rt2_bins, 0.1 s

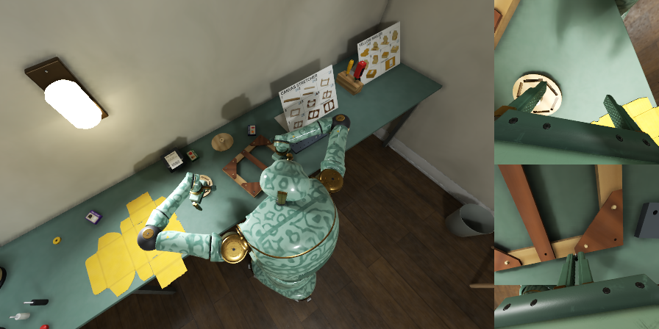R 413 -235 854, 0 -1 -100, 24 -97 1, 8. L 450 253 898, 0 -1 -100, -68 73 0, 108. Base. Camera -109 214 1999, 47 -21 -86, -54 -84 -9

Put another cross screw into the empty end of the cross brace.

0 126 142 129 128 128 128 255 128 128 128 128 128 128 5 128 128 128
